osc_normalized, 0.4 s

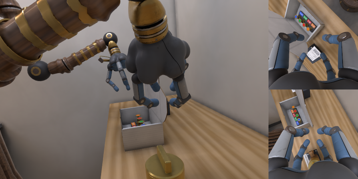R 693 -258 222, 26 59 -77, 43 -78 -46, 46, tips 0 -33 179, 33 0 179, 0 33 179, -33 0 179. L 620 159 192, 19 -43 -88, -97 5 -23, 90, tips 0 55 178, 55 0 178, 0 -54 179, -55 0 179. Base. Camera 575 -656 319, 10 98 -19, 99 -12 -11

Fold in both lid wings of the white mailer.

[0.087, 0.299, -0.065, 0.017, -0.016, 0.365, 0.53, 0.000, 0.000, 0.000, 0.000, 0.000, 0.000, 0.000, 0.000, 0.000, 0.000, 0.000, 0.000, 0.280, 0.172, 0.160, -0.132, -0.167, -0.382, 0.08, 0.000, 0.000, 0.000, 0.000, 0.000, 0.000, 0.000, 0.000, 0.000, 0.000, 0.000, 0.000, 0.000, 0.000, 0.000]
